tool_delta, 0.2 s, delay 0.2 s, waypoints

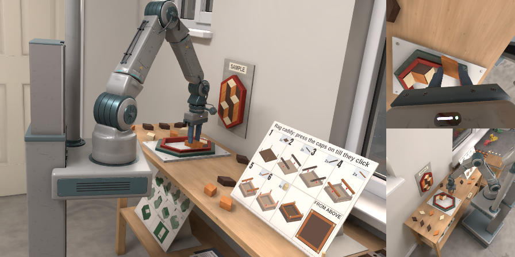R 47 495 1597, 0 100 0, -61 0 -79, 38. Base. Camera 585, 2 27 96, 100 -9 0

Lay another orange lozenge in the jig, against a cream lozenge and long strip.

R454469516500500490491
